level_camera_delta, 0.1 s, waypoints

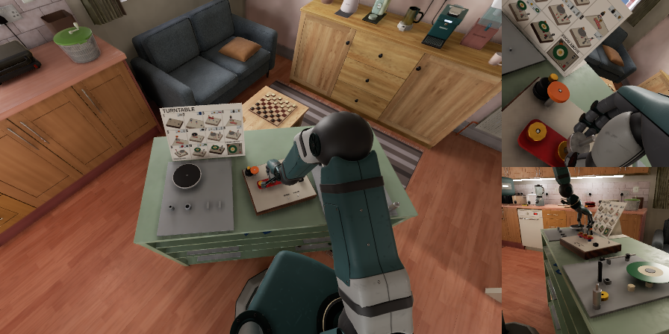R 94 822 463, 0 100 0, -19 0 98, 25, tips 15 26 124, 24 65 125, 6 66 125. Base. Head 32 58. Camera 943, 0 85 53, 100 0 0

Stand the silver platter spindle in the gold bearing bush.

R500510500500499500485t501512497i499494498m500495498 E501500
